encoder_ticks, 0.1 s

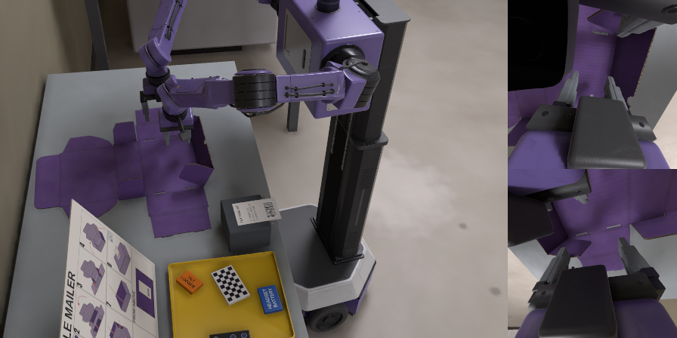R joints 107 29 60 95 -51 -81 0, 498 -105 96, -4 0 -100, 99 -13 -4, 93. L joints 107 15 55 93 -48 -55 -22, 479 -13 67, -3 -26 -97, -99 13 -1, 50. Torso joints 768. Base. Camera 665 1267 1147, -23 -69 -68, -95 30 2
3261,2373,2731,3134,1468,1125,2046,93,3262,2224,2669,3102,1498,1425,1803,50,768,0,0,2048

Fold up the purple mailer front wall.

3248,2377,2716,3155,1405,1169,2062,94,3323,2294,2688,3211,1516,1437,1820,50,767,0,0,2048
